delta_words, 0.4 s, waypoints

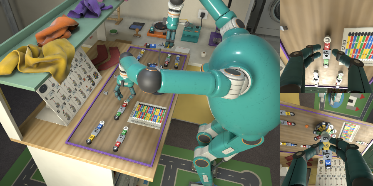R 146 626 1093, -10 99 -7, -5 -7 -100, 12, tips 0 -15 145, 12 14 146, -12 14 146. L -81 865 945, -8 100 -6, 92 5 -38, 29, tips 0 24 146, 12 -22 147, -12 -23 147. Base. Camera 930, 0 66 75, 100 0 0

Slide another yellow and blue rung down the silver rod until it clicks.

R down 57 tipaway 0 close 12t500520490i500482492m500482492 L right 0 close 1t500501500i500499500m500500500 B500500500
